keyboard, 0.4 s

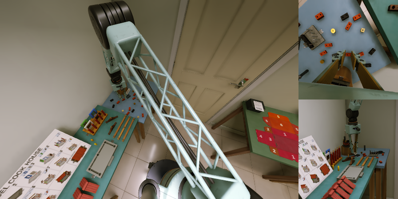R -272 869 634, 1 100 0, -89 1 -45, 25. Camera 944, 0 82 57, 100 0 0

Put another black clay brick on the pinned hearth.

> a79 f7 s47 e22
